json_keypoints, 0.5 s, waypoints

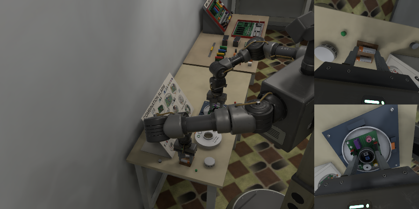R 531 -31 45, 0 0 -100, -91 -42 0, 50. L 372 359 28, 0 0 -100, 88 47 0, 49. Base. Camera -350 964 1227, 64 -41 -65, -60 -79 -9
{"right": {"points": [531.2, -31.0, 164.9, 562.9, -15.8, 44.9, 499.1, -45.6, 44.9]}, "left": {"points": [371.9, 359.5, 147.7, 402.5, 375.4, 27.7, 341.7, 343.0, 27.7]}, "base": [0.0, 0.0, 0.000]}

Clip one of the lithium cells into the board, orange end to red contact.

{"right": {"points": [559.2, -86.8, 205.9, 591.0, -71.5, 86.0, 527.2, -101.4, 85.9]}, "left": {"points": [397.9, 311.0, 189.9, 420.3, 330.1, 69.8, 374.9, 291.4, 70.0]}}
